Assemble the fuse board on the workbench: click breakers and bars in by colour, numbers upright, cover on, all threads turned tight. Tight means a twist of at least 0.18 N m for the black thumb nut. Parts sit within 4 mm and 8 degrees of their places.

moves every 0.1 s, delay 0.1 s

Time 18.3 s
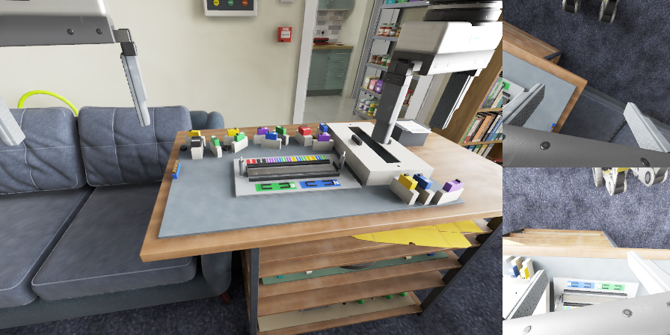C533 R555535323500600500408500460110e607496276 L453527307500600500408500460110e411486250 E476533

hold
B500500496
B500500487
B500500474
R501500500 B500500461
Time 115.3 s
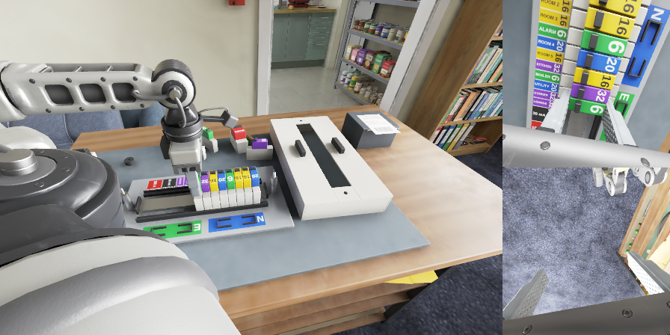C539 R606532205500600500434500575110e577494141 L469587337500600500516500401042e401528313 E549540

hold
hold
L500496500500500500513
hold
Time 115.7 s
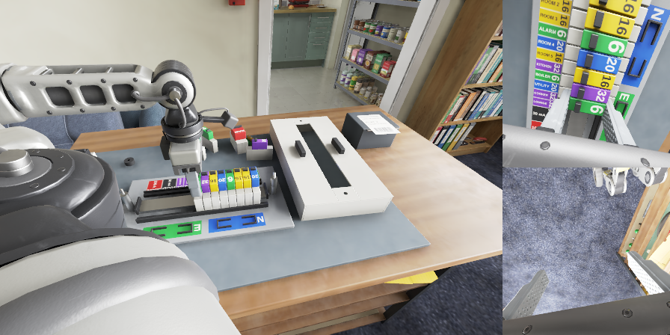C540 R606532205500600500434500575110e577494141 L469588337500600500516500401042e401529312 E549540

hold
hold
L500500500
L500493500
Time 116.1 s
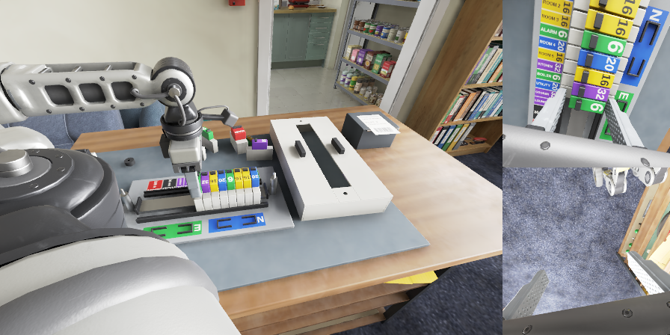C539 R606532205500600500434500575110e577494141 L469587337500600500516500401055e401529313 E549540

L500485500
L499475502500498500500
L498468505500496500500
L497470512500491500500
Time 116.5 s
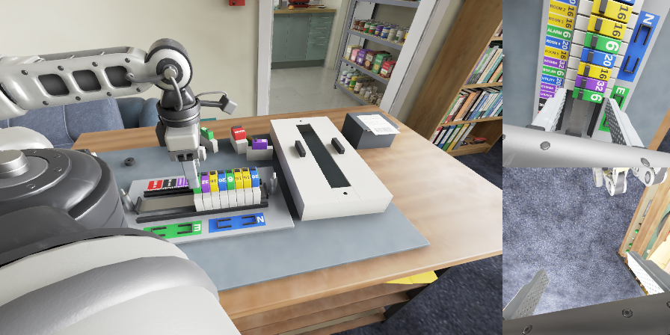C539 R606532205500600500434500575110e577494141 L469578338500600500518500402055e401529313 E549540

L495479518500486500500
L493489522500482500500
L492497524500481500500
L493501525500481500500
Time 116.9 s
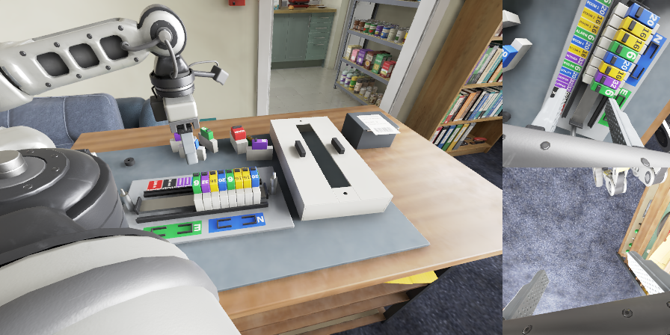C539 R606532205500600500434500575110e577494141 L466571345500600500539500408055e402529314 E549540

L493504524500481500503
L493506524500481500500e504504506
L492507524500481501500
L493508525500481501500
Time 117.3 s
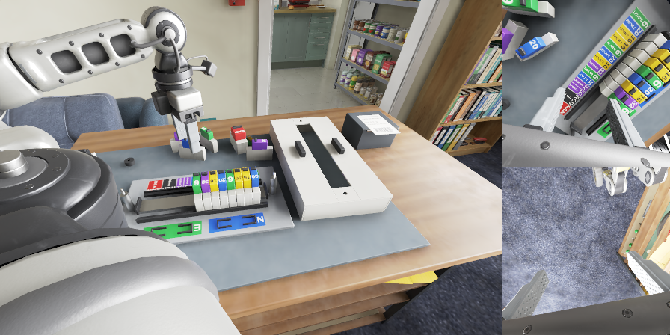C539 R606532205500600500434500575110e577494141 L463572356500600500563499422058e403530316 E549540

L493510525500481500500
L492510524501481500500
L493510524501481500500
L493510524500481500500
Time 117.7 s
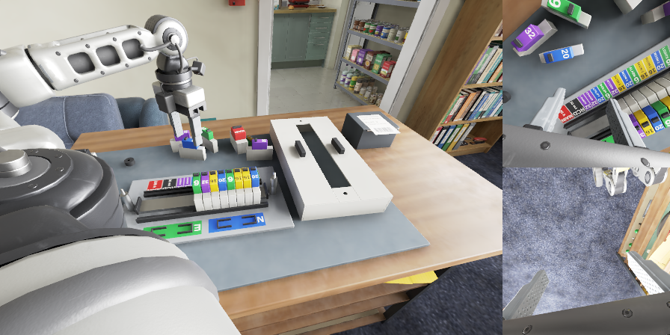C539 R606532205500600500434500575110e577494141 L460576366500600500582500443058e406530319 E549540

L493510524500481500500
L493510524501481500500
L493509522501483500500
L495507517500487500500
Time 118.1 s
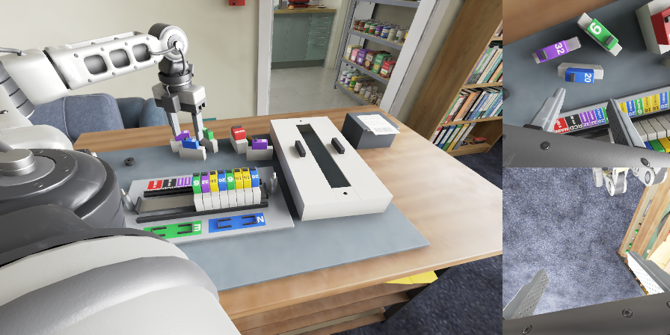C539 R606532205500600500434500575110e577494141 L457580375500600500594500465058e408531323 E549540

L496505512500491500500
L498502506500495500500
hold
hold
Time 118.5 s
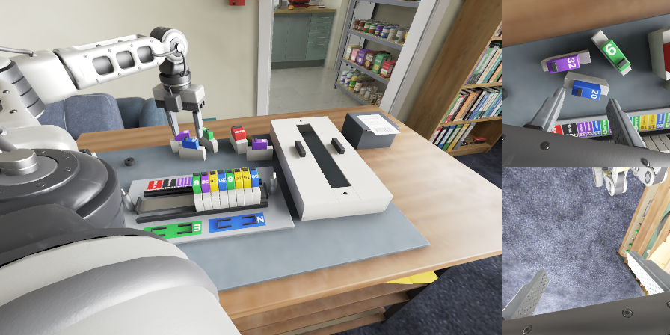C539 R606532205500600500434500575110e577494141 L455582381500600499598499480058e410531325 E549540

L500500500
L500501500
L500506500
L500511500501500501500
L500517500
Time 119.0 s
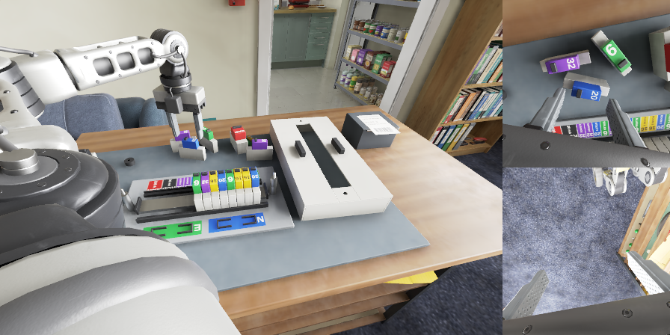C539 R606532205500600500434500575110e577494141 L456584381500600500598500480058e410531325 E549540

L500519500
L500516500
L500512500
L500506500
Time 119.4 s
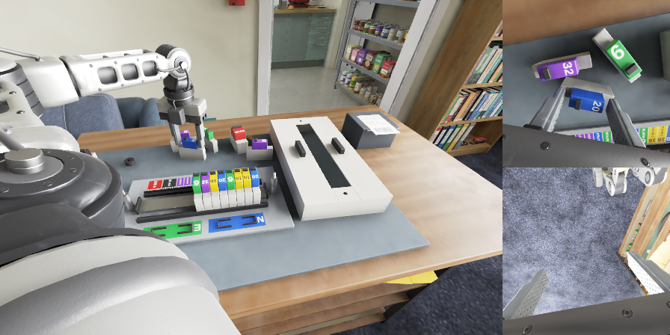C539 R606532205500600500434500575110e577494141 L456591381499600500598501480058e411531325 E549540

hold
hold
L500500500500499500471
hold
L500500500500500500500
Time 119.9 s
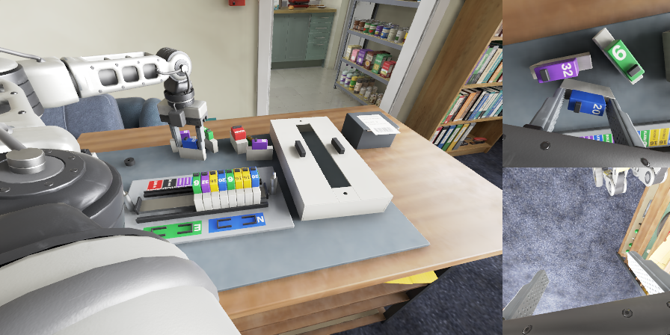C539 R606532205500600500434500575110e577494141 L455592381500600501598501480047e411531325 E549540

hold
L500499499
L500493498500502500500
L501486495500504500500
L502479488500509500500
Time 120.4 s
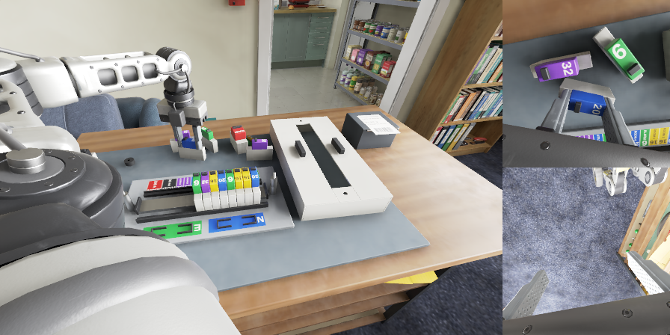C539 R606532205500600500434500575110e577494141 L455591381499600500598501479042e410531324 E549540

L503476482500514500500
L504475478500517500500
L504476475499519500500e491501490
L504477475499520500500
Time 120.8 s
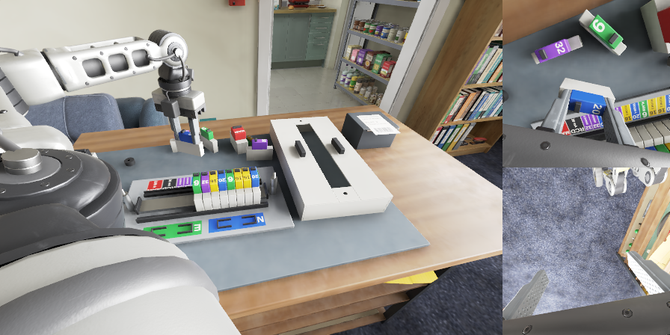C539 R606532205500600500434500575110e577494141 L457582374500600501592501462042e407530321 E549540

L504478475500519500500
L504481475500519500500
L504484475499519500500
L505487475499520500500
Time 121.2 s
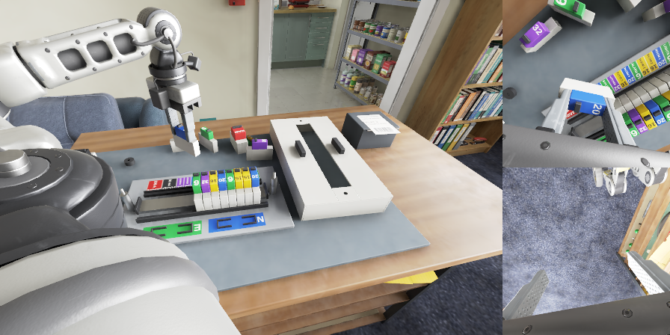C539 R606532205500600500434500575110e577494141 L458573364500600501580501440042e404530317 E549540

L505490475500520500500
L504493475500519500500
L504495475499519500500
L504497475499519500500
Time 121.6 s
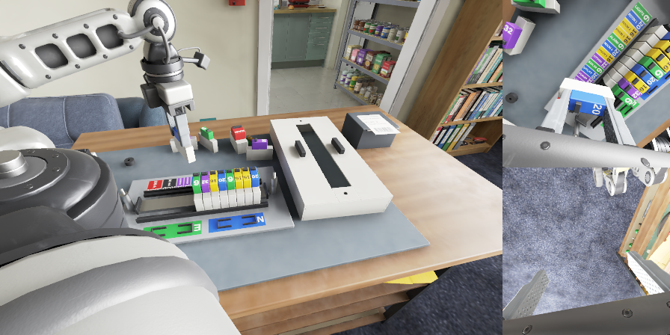C539 R606532205500600500434500575110e577494141 L460568352500600501556501417042e402529313 E549540

L504499475500519500500e496503493
L503502476500519500500e496505493
L503504477499518500500e496502493
L503506482499514500500e498500495
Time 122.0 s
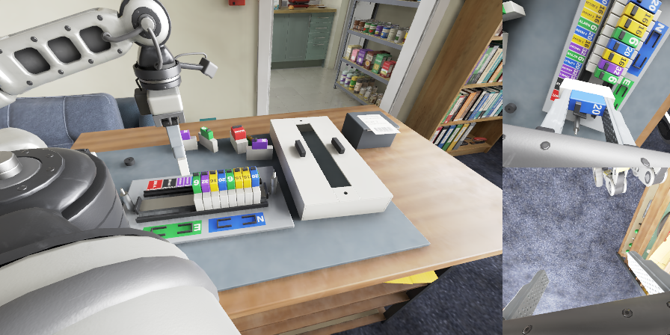C539 R606532205500600500434500575110e577494141 L462567342500600501530501405042e399530310 E549540

L502506488500509500500
L501504494
L501501498500501500500
hold
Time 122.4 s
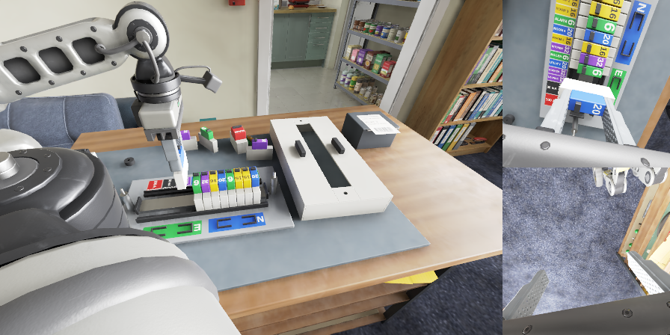C539 R606532205500600500434500575110e577494141 L463570336500600501516501401042e398530308 E549540

hold
L500507501
L501515501
L502524501
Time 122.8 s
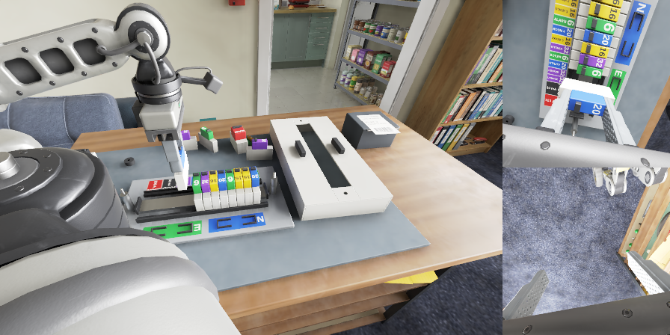C539 R606532205500600500434500575110e577494141 L463571336500600500516501401042e398530308 E549540

L503530501500500499500
L503529501
L502524501
L501518500
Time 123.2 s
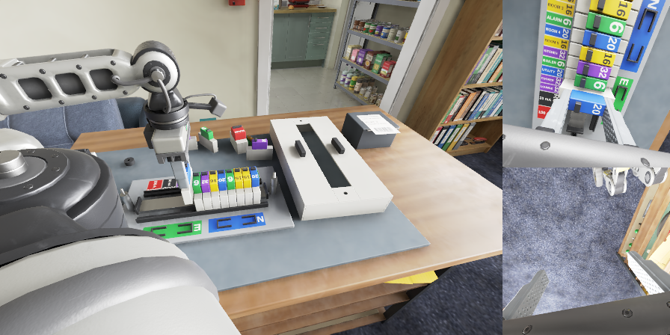C539 R606532205500600500434500575110e577494141 L464582336500600500515500401042e398529307 E549540

L501513500
L500511500
L500512501
L500516501
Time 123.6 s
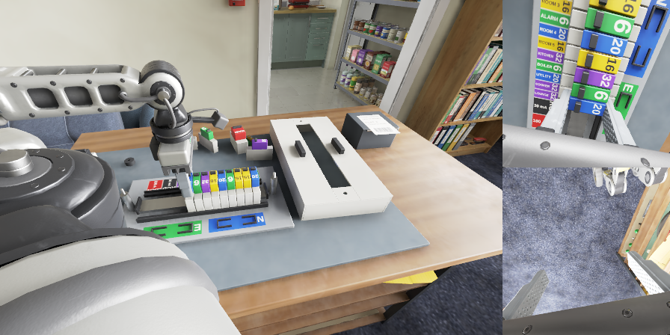C539 R606532205500600500434500575110e577494141 L464588337500600501515501401042e398528308 E549540

L499519501e499503500
L499515501
L499509501
L500502503
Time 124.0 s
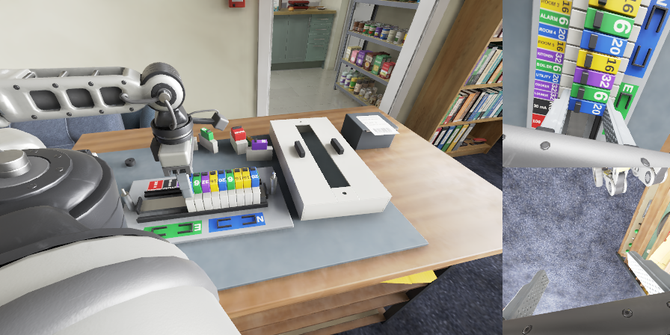C539 R606533205500600500434499575110e577494142 L464588337500600501515501401042e398529309 E549540

hold
hold
R500500501
hold
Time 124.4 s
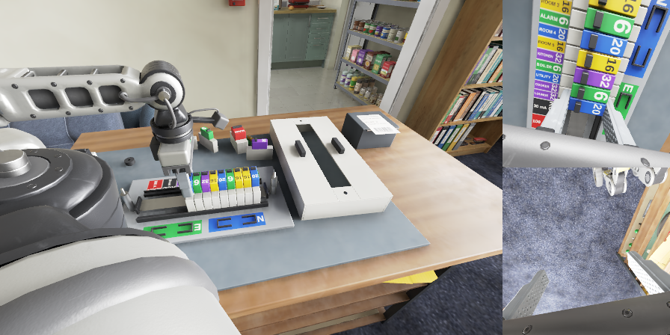C539 R606532205500600500434500575110e577494141 L465588337500600500515500401042e398529308 E549540

L500501503
L500499503
hold
L500498503
hold
hold
L500498503500500500513
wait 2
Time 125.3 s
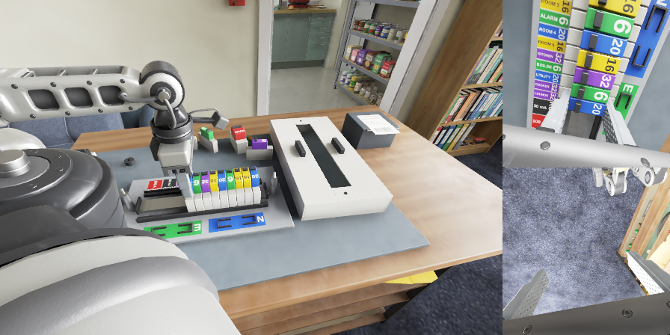C539 R606532205500600500434500575110e577494141 L465588336500600501515501401044e398529308 E549540

L500500500
L500497499
L500490499
L500481501500499500500
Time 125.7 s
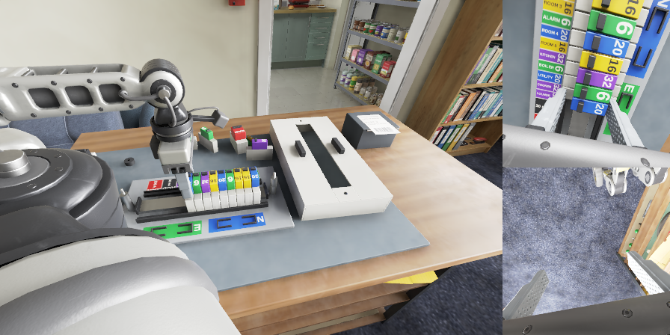C539 R606532205500600500434500575110e577494141 L465587337500600500515500401055e398529308 E549540

L501471503499498500500
L505468506499495500500
L511473511500489500500
L515483516500485500500
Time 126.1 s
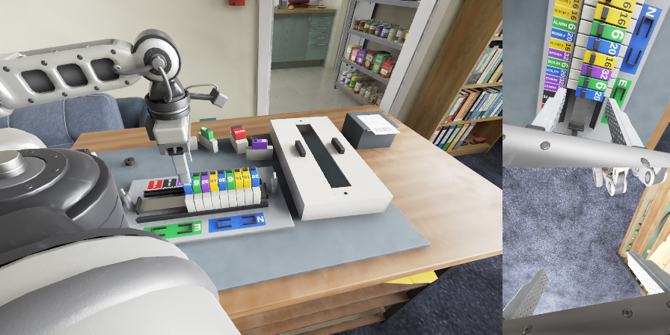C539 R606532205500600500434500575110e577494141 L465576338500600500519500402055e399529310 E549540

L517492518500483500500
L517498519500481501500
L518500520500481500500
L518501520500481500500
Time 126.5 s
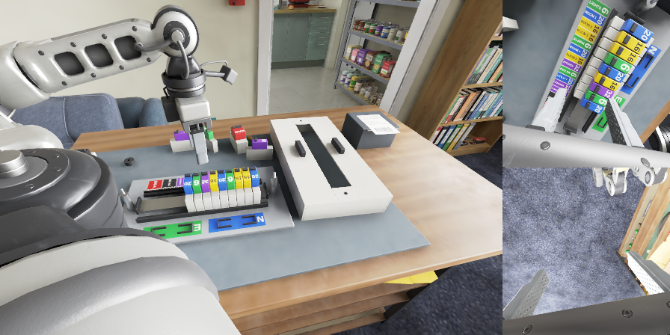C539 R606532205500600500434500575110e577494141 L472571345500600500543500410055e406530320 E549540

L518501520500481500500
L518502519500481500503
L518503519500482500500
L518505519500482500500
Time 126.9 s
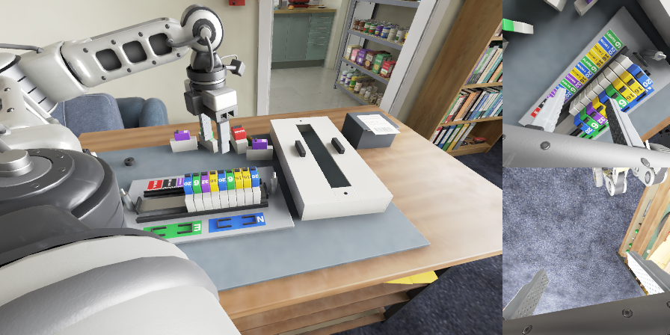C539 R606532205500600500434500575110e577494141 L480571354500600499566500425058e414532328 E549540

L518507520500481500500
L518508520500481500500
L518509520501481500500
L518510519501482500500
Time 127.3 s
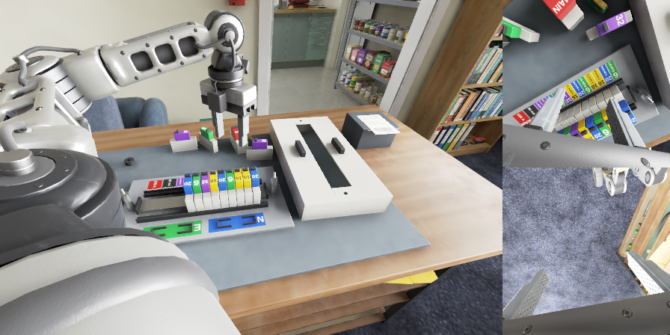C539 R606532205500600500434500575110e577494141 L487574361500600499583499444058e423534335 E549540

L518510519500482500500e519502512
L518509520500481500500
L518509520501481500500
L517510519501482500500
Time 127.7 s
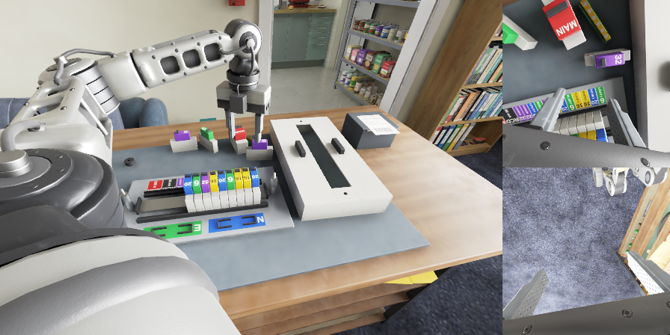C539 R606533205500600500434500575110e577494141 L494578370500600499595500468058e432536340 E549540

L517509519500482500500
L515508516500484500500
L511506512500489500500
L506503507501493500500
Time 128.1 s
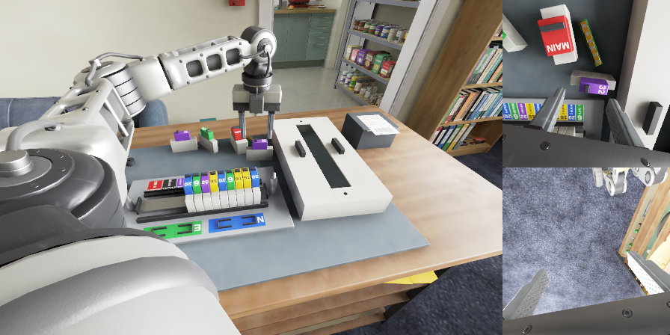C539 R606533205500600500434500575110e577494141 L503582379500600499600500498058e441538343 E549540

L502501503
hold
hold
L501505499
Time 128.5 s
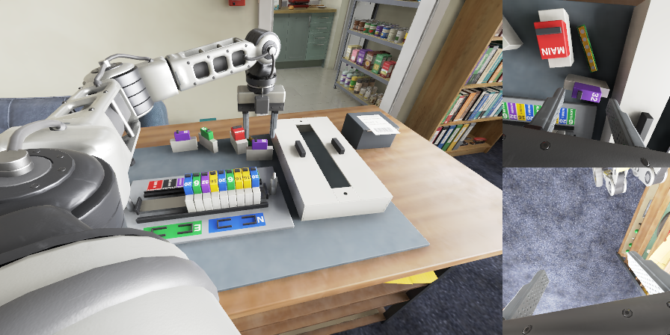C539 R606533205500600500434500575110e577494141 L504583380500600500600500504058e443538344 E549540

L501511497
L501516498
L500517499
L500515500
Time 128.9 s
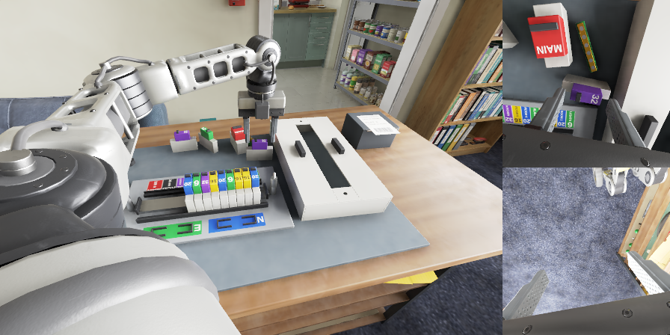C539 R606533205500600500434500575110e577494141 L504587380500600500600500504058e442540344 E549540

L500511500
L500506500500499500500
hold
hold
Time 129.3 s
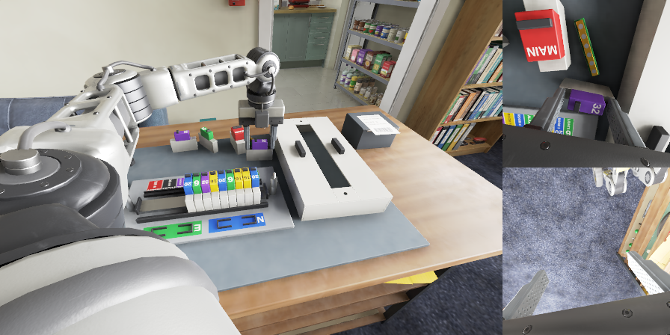C539 R606533205500600500434500575110e577494141 L504592380500600500600500504058e442541344 E549540

L500500500500500500471
hold
hold
hold
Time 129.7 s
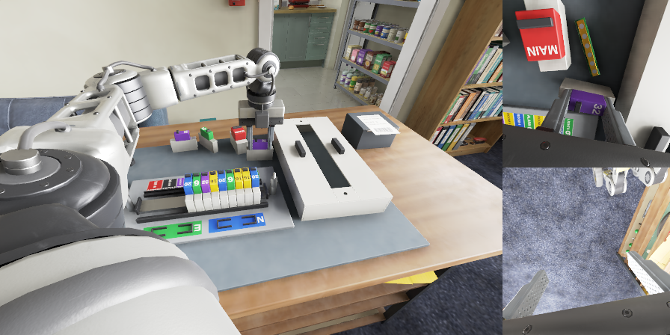C539 R606533205500600500434500575110e577494141 L504592380500600500600500505042e442541344 E549540

L500499500500501500500
L498493498500502500500
L496486496500503500500
L491479491500508500500
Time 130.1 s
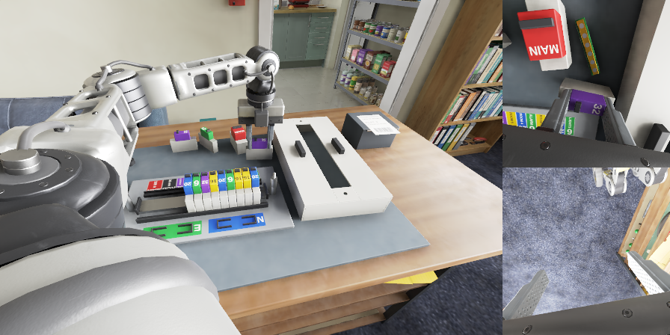C540 R606533205500600500434500575110e577494141 L504590379500600500600500503042e442541344 E549540

L486474487500513500500
L482472483500516500500
L480473481500518500500
L479475479500519500500
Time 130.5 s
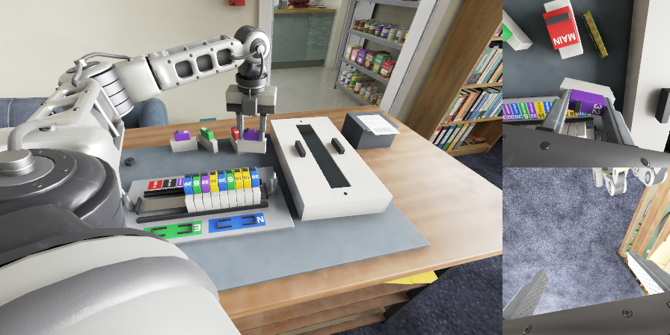C539 R606533205500600500434500575110e577494141 L498580373500600500599500483042e435537342 E549540

L479478479499519500500
L479482480499519500500
L479486480499519501500
L479489480500519500500
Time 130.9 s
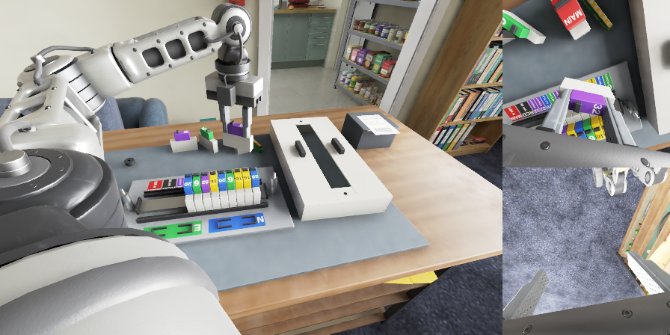C539 R606533205500600500434500575110e577494141 L489571364500600500590500456042e426534337 E549540

L479492480500519500500
L479494480500519500500
L480495480499519500500
L479497480500519500500
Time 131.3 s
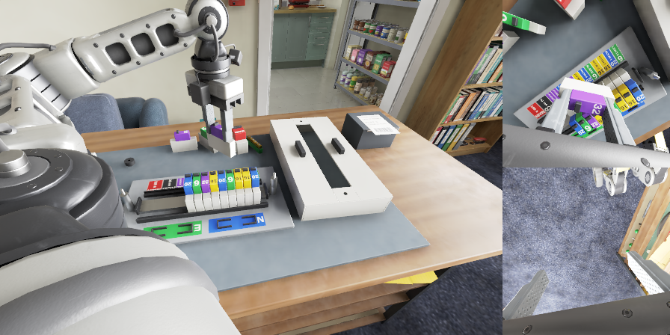C539 R606533205500600500434500575110e577494141 L481568357500600500576500435042e416532330 E549540

L479498480500519500500
L479499479500519500500e480499479
L479499480499519500500
L479500480499519500500
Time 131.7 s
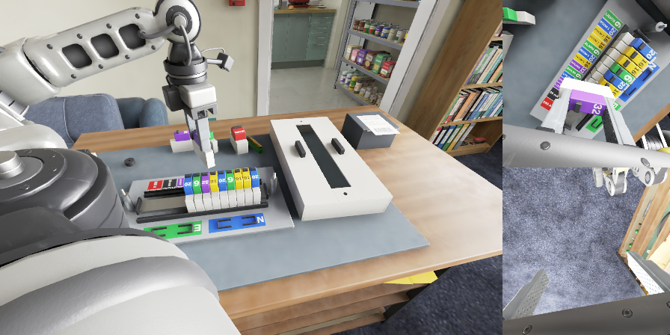C539 R606533205500600500434500575110e577494141 L471567347500600501552500414042e407531321 E549540

L479501480500519501500
L480502480500518500500
L482504482500517500500
L486505487500513500500e488496477
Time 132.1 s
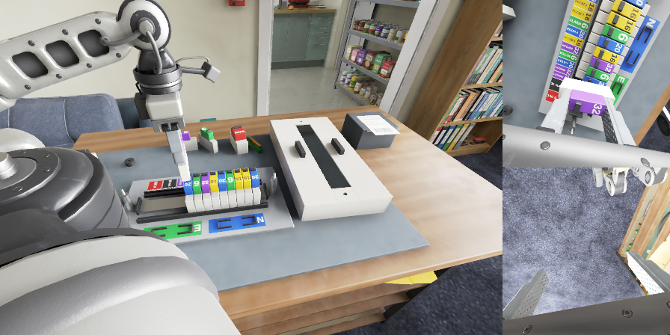C539 R606533205500600500434500575110e577494141 L462568338500600500527500404042e399531310 E549540

L491506491500509500500e494493484
L496504496e496496491
Le499497497
hold
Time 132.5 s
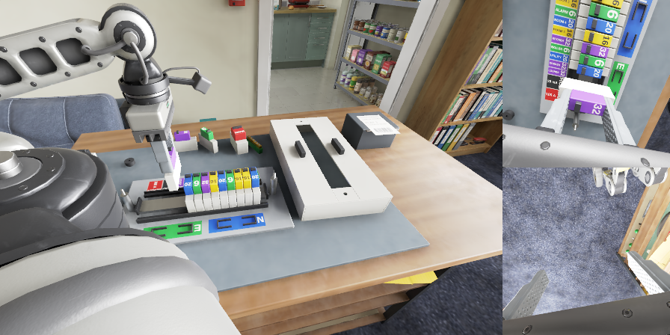C539 R606533205500600500434500575110e577494141 L459570335500600500516500401042e396529303 E549540

hold
hold
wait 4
L501507500
L502515500
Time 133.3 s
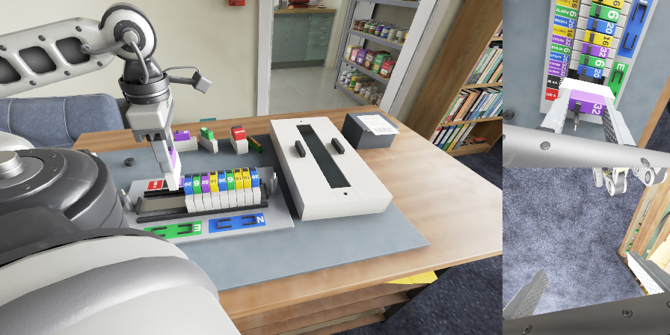C539 R606533205500600500434500575110e577494141 L459570335500600500516500401042e396528303 E549540

L502524500
L502530500
L502529500
L502524500500500500500e502501503
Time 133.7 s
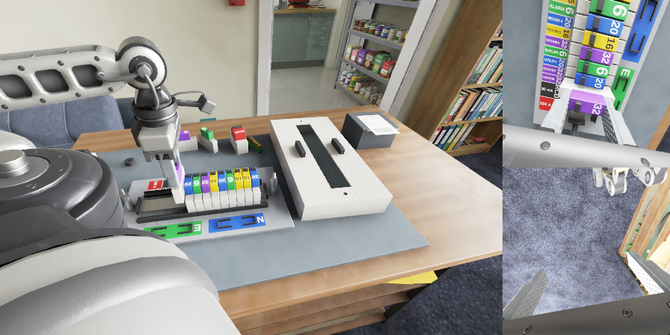C539 R606533205500600500434500575110e577494141 L460581335500600500516500401042e396527302 E549540

L501518500e502501503
L500513500e501500501
L500511500e501499501
L500511500e502500502
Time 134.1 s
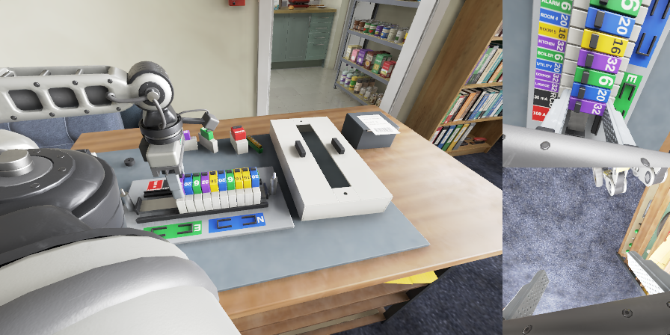C539 R606533205500600500434500575110e577494141 L460588336500600500516500401042e396527303 E549540

L500515500e500502501
L500518500e500502501
L500515500
L500509500
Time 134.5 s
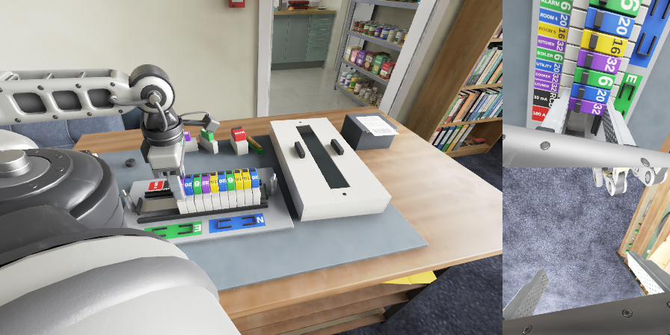C539 R606534205500600500434500575110e577494141 L460589336500600500516500401042e396528304 E549540

L500503500
L500498500
L500496500
hold
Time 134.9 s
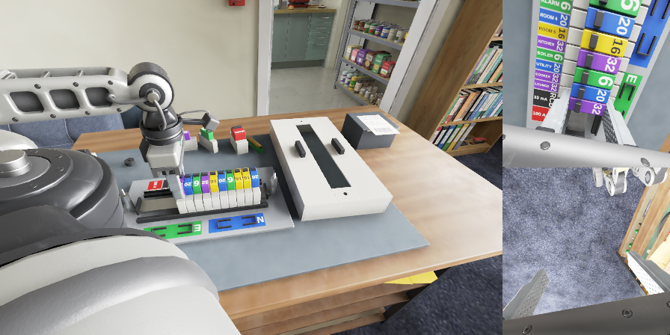C540 R606533205500600500434500575110e577494140 L460588335500600500516500401042e396528303 E549540

hold
hold
L500496500500500500513
hold
L500497500
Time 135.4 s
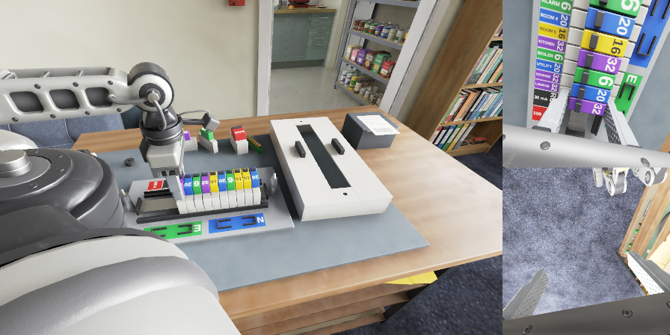C540 R606533205500600500434500575110e577494140 L460588336500600500516500401055e396528303 E549540

hold
L500500500
L500493500
L500485500
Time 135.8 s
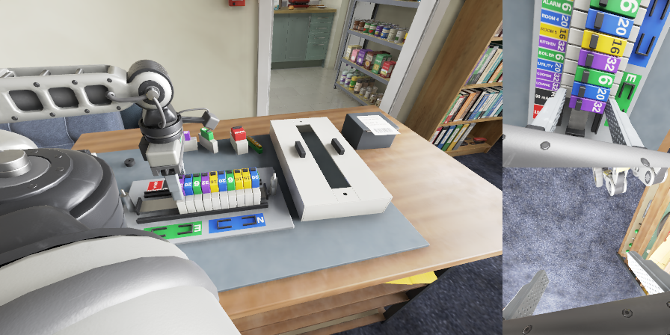C539 R606533205500600500434500575110e577494141 L460587336500600500516500401055e396528303 E549540

L500475502500498500500
L499468505500496500500
L498471511500491500500
L496479516499486500500
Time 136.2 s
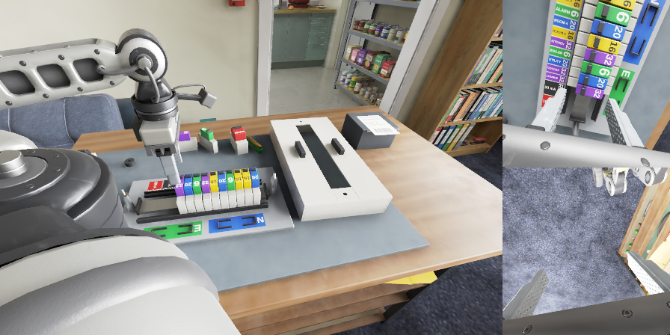C539 R606533205500600500434500575110e577494141 L460577337500600500519500402055e396528303 E549540

L495488521499483500500
L495496522500481500500e505502509
L495500523500481501500
L495502523500481501500
